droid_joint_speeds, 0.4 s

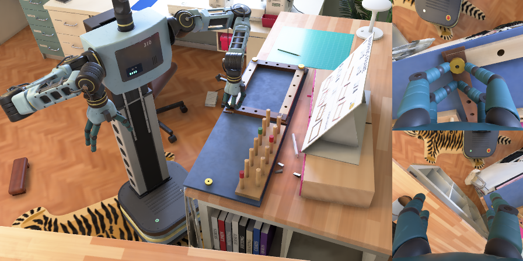R joints 115 69 -86 110 109 -111 -45, 401 -301 1218, 0 0 -100, 0 100 0, 112, tips 19 -66 131, 19 66 131, -19 66 131, -19 -66 131. L joints 40 78 -54 132 -105 86 155, 345 277 969, 0 -1 -100, -23 97 -1, 21, tips 19 18 130, 19 -19 131, -19 -6 126, -19 5 126. Torso joints 768. Base. Camera 1314 -574 2049, -61 40 -69, 62 78 -9

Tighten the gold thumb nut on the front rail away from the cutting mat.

[0.00, 0.00, 0.00, 0.00, 0.00, 0.00, 0.00, 0.00, 0.000, 0.000, 0.000, 0.000, 0.000, 0.000, 0.000, 0.000, 0.000, 0.000, 0.000, 0.000, 0.09, -0.10, -0.10, 0.06, -0.04, 0.07, -2.08, 0.94, 0.000, 0.011, 0.005, 0.000, -0.011, 0.006, 0.000, -0.010, 0.006, 0.000, 0.012, 0.006, 0.000, 0.000, 0.000, 0.000]
